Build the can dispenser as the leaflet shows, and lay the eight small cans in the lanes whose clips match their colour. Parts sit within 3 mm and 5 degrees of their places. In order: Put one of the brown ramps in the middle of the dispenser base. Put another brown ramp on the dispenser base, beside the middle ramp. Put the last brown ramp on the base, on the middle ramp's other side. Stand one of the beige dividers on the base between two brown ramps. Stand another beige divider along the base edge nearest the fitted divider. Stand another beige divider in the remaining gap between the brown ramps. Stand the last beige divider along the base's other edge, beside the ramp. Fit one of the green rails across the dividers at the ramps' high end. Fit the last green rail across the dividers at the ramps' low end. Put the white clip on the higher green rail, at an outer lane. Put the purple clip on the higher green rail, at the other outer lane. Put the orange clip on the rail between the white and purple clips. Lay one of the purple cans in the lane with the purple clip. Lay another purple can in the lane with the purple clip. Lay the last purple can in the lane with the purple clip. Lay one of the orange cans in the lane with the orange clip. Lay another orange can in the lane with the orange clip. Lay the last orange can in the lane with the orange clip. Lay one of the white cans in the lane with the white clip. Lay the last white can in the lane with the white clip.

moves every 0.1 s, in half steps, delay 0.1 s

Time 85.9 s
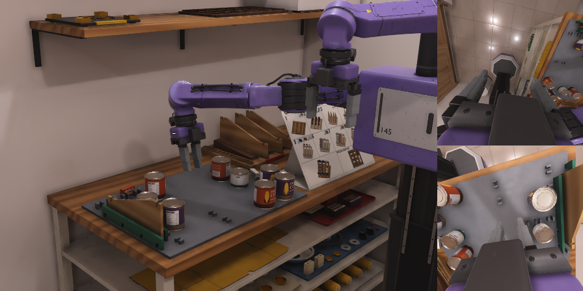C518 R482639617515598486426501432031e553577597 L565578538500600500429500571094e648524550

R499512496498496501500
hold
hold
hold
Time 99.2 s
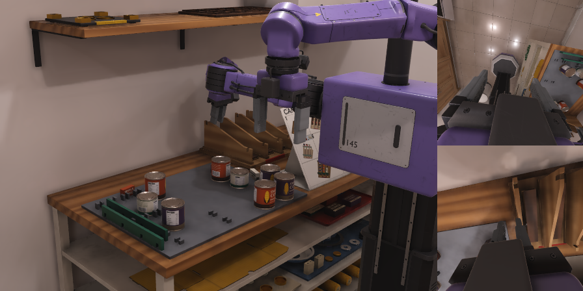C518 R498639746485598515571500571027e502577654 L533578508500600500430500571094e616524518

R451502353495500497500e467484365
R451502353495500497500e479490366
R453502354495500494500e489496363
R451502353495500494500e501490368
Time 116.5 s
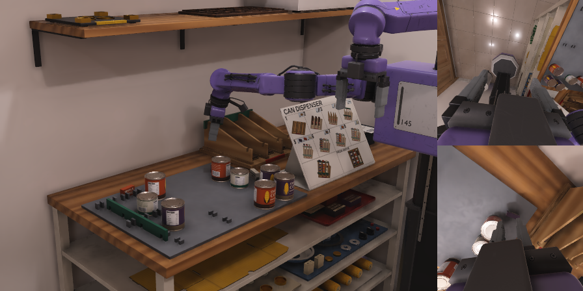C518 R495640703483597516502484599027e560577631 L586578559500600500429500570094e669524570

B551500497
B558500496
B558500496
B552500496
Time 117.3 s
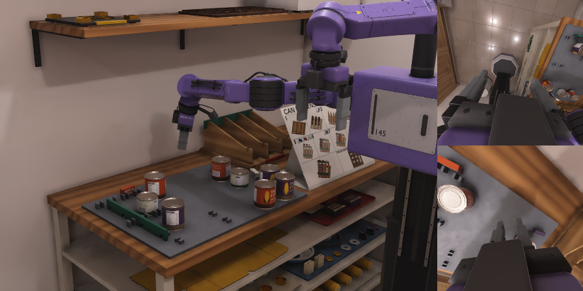C518 R469641679484597517503483599027e534577607 L558579534500600500430500571094e642524545

hold
hold
hold
hold
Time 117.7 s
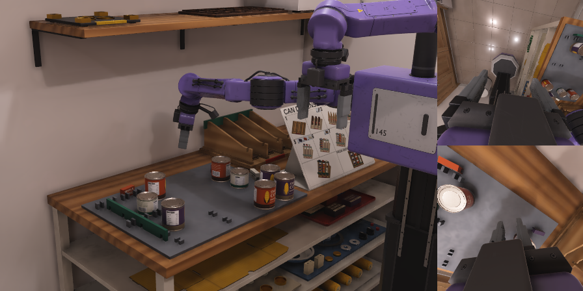C518 R471641680483597517503484599027e534577607 L559578535500600500430500571094e642524545

hold
hold
hold
R484502482500502500500
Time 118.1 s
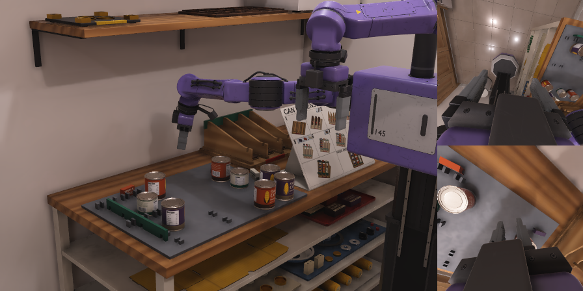C518 R470641679484597517503483599027e534577607 L559578534500600500430500571094e642524544

R464506457500506503500
R437510425500512506500e507510489
R420512406501520507500e507516489
R413514388499526508500e505524490
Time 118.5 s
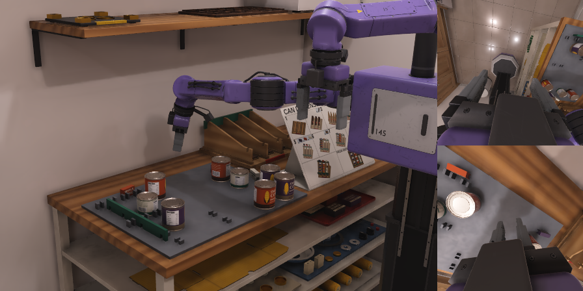C518 R465642673483597517507484598027e534577606 L559578534500600500430500571094e642524545

R415514381499530511500e502526493
R422516372499534514500e505526490
R433516365499538517500e508526485
R450518358497540518500e513524481
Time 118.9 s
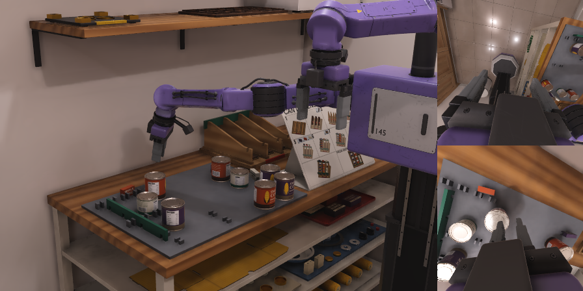C518 R450644653481596520524484596027e535582605 L559578534500600500430500571094e642523545

R468516354496540520500e522524473
R488516350496540520500
R504516350497538518500
R521514351496536517500
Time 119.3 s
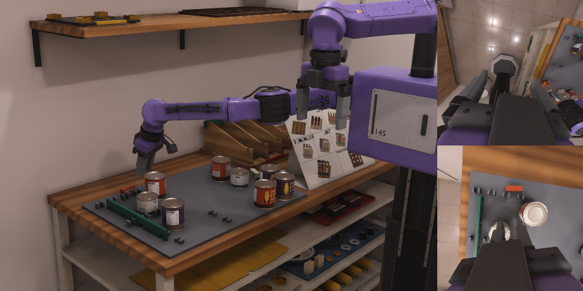C518 R443647628476594524548490587027e538586601 L559578534500600500430500571094e642524545

R530514356495532515500e540516461
R538514365496526514500e539516462
R540516380496520511500e538516468
R535518405498514507500e524514479
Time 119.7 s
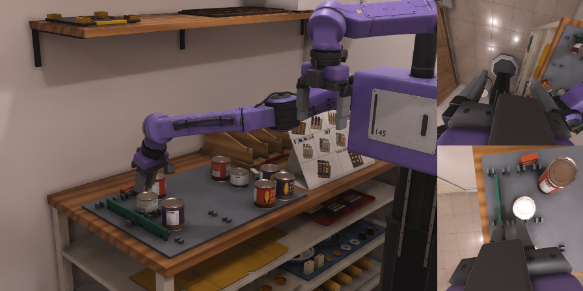C518 R447650603472592528565497576027e545588594 L559578534500600500430500571094e642524545

R525526431498510504500
R514534461
R504538486
R500530500
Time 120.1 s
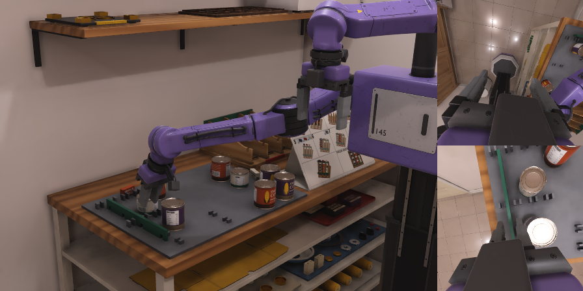C518 R452654589471591529571500571027e549591591 L559578534500600500430500571094e642523545

hold
hold
hold
hold
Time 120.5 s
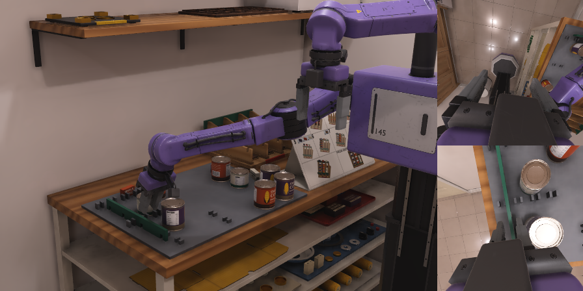C518 R452658589471591529571500571027e548593592 L559578534500600500430500571094e642523545

hold
R499518498
R497536497
R500554497
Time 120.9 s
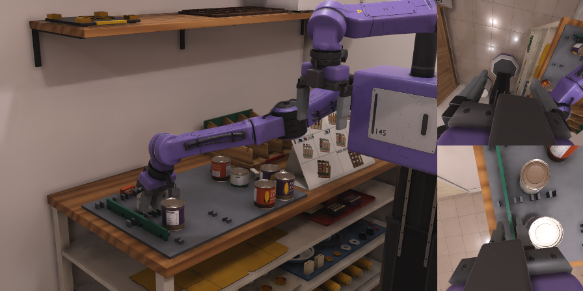C518 R452658589471591529571500571027e548593592 L559578534500600500430500571094e642523544

R499558498
R500550500
R500536500
R500518500
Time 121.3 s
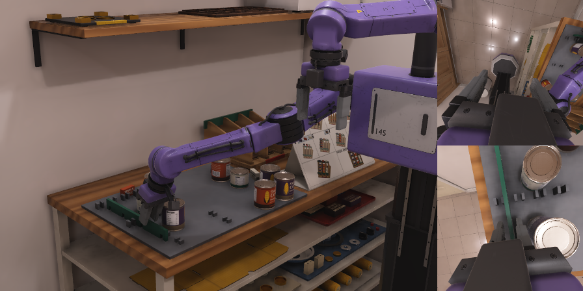C518 R452668588471591529571500571027e546597595 L559578534500600500430500571094e642523544

hold
hold
hold
R500500500500500500473
hold
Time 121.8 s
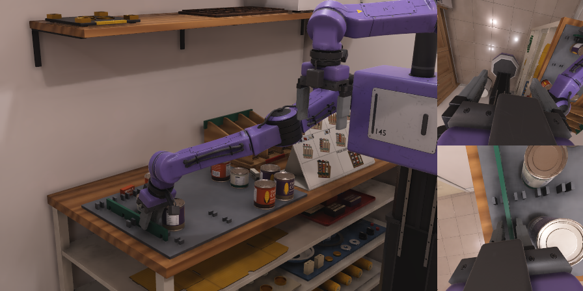C518 R452670588471591529571500571027e546599596 L559578534500600500430500571094e642523544

hold
hold
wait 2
R502472499498502501500
R500442500e513476481
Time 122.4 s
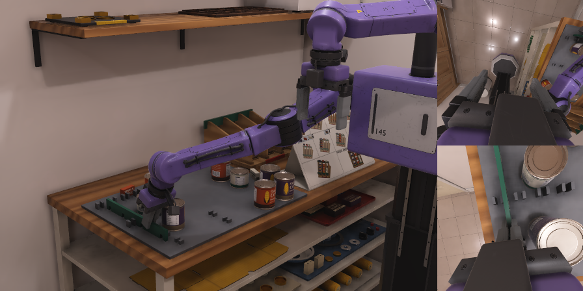C518 R452670588471591529571500571008e546599596 L559578534500600500430500571094e642523545

R502404506497508500500e516454476
R507382520497514497500e514442480
R513374546496520498500e519430476
R518378571496524498500e523434478
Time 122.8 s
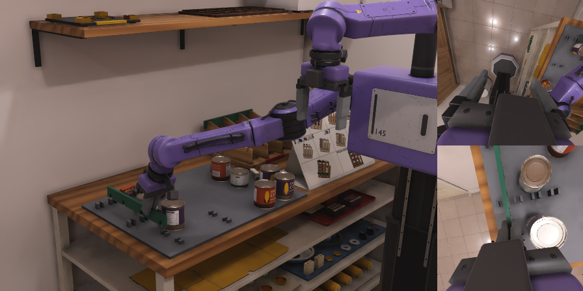C518 R452657589472592528573501568008e548592592 L559578534500600500430500571094e642524545

R525398600496526498500
R529414617495528497500
R535436633495530497500
R537452639495532497500e500464503
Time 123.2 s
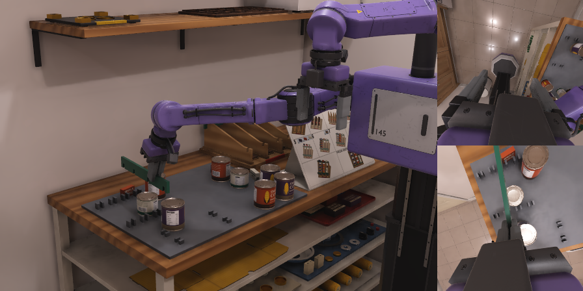C518 R456638604477593529582503557008e552581589 L559578534500600500430500571094e642524545

R541468644496536495500e494476508
R545480646496536495500e485482513
R548488646496538495500e480484517
R552496645497538497500e473490521
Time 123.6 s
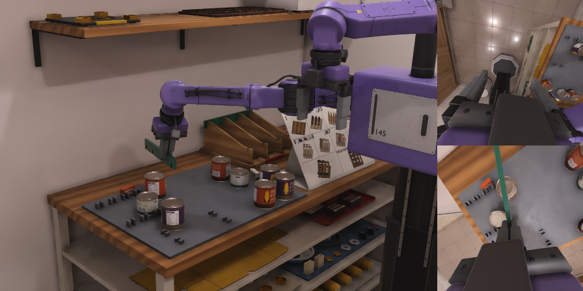C518 R462631628485595529592503539008e552575590 L559578534500600500430500571094e642524545

R555498642497540497500e473492523
R561500640499542496500e468494527
R564500637499542496500e466492531
R570500635500542497500e463496534
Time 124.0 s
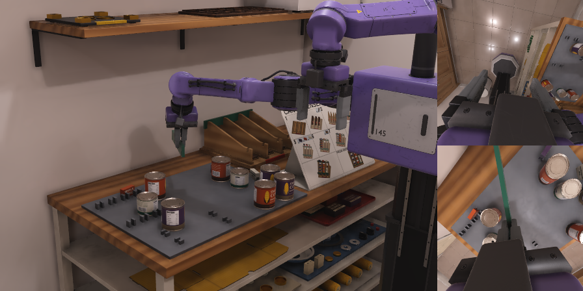C518 R472631653493595529599502516008e547574593 L559578534500600500430500571094e642524544

R575500631500542497500e463496537
R579500630502542496500e461498541
R583500626502542496500e461500544
R589500624505540496500e461504546
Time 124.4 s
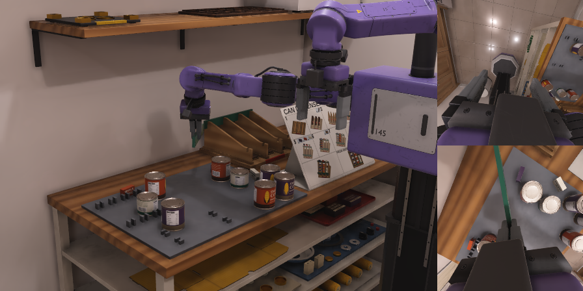C518 R484631676503596529600500491008e540572600 L559578534500600500430500571094e642524544

R594498620506540498500e462508548
R597498617506538498500e462512551
R600498614506538498500e461510556
R603498612507536496500e462510561
